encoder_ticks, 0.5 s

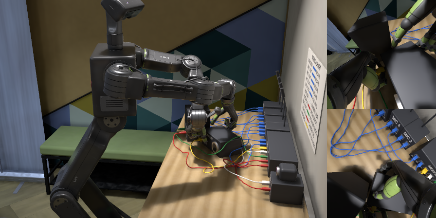R joints 79 -8 -97 52 -95 66 -122, 495 145 87, -51 14 -85, 86 16 -48, 70, tips 15 5 124, 24 89 125, 6 89 125, -10 41 66, -21 39 60. L joints 82 2 -122 90 -102 102 28, 404 98 33, 32 15 -93, 30 -95 -5, 7, tips 19 -32 107, 18 -63 109, 6 -45 62, -10 -43 56, -22 -42 50. Torso joints 461. Base. Camera 120 -1507 794, 6 94 -35, 100 -6 0
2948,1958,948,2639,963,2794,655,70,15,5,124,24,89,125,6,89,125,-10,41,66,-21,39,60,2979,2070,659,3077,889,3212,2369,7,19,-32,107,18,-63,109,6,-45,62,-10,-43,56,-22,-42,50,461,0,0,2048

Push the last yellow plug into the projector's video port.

2949,1961,948,2646,962,2793,659,70,15,5,124,24,90,125,6,90,126,-10,41,66,-21,39,59,2980,2072,658,3071,888,3210,2363,0,22,-62,84,26,-32,82,6,-45,62,-10,-43,56,-22,-42,50,461,0,0,2048
